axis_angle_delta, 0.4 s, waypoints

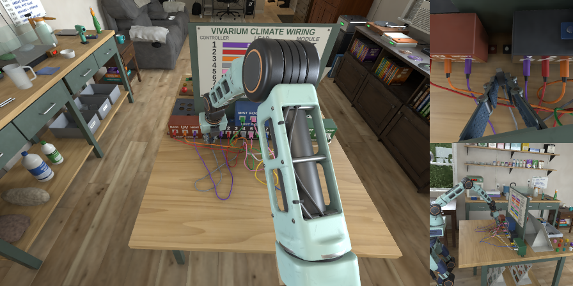R 665 188 44, 35 11 -93, 28 -96 0, 17. Base. Camera 3 139 669, 71 3 -70, 4 -100 0

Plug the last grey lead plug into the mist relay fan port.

position: -0.6 -1.5 7.2; rotation: 0.08 -0.10 -0.99 4.4; gripper: 0.0
